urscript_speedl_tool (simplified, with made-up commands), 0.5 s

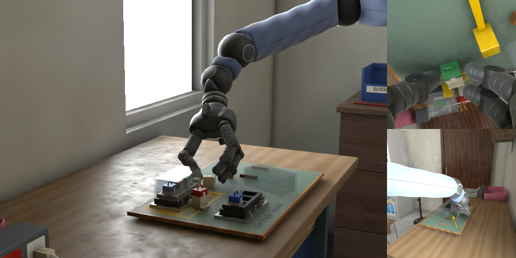R 33 363 1236, -9 64 -76, 91 -26 -32, 30, tips 0 -26 177, 15 26 178, -15 26 178. Camera 406, 0 21 98, 100 0 0

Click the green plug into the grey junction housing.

speedl(in_tool([0.000, -0.001, 0.001, 0.00, 0.00, 0.00]), a=5)
rq_move(228)
set_thumb([0.000, 0.018, 0.000])
set_index([0.000, -0.018, 0.000])
set_middle([0.000, -0.017, -0.001])
